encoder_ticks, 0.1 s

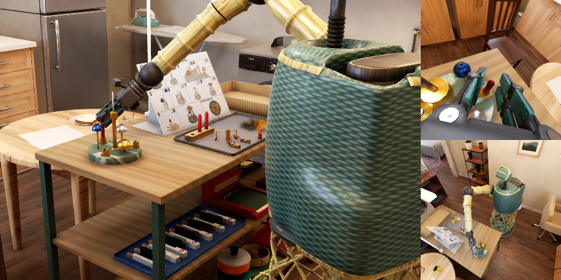R joints 125 -4 32 88 60 -11 77, 856 239 122, 35 65 -67, 88 -47 0, 32. Torso joints 587. Base. Camera -852 1111 708, 74 -59 -33, -62 -79 2
3474,2004,2410,3048,2728,1921,2920,32,587,0,0,2048

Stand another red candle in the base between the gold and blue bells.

3502,2039,2423,3096,2738,1955,2914,32,587,0,0,2048
